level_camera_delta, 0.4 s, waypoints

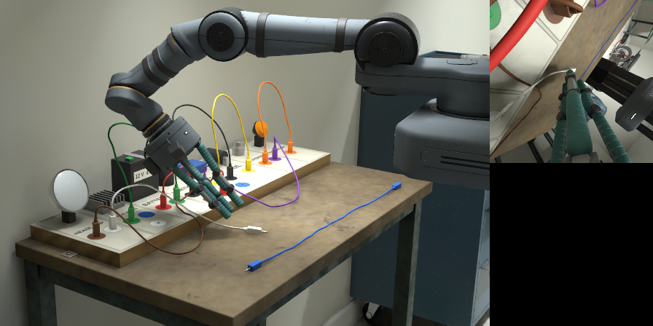R -25 529 1436, 67 74 -9, 47 -34 81, 23. Base. Camera 585, 0 29 96, 100 -1 0

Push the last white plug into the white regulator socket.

R538518495501476521500 B500500500
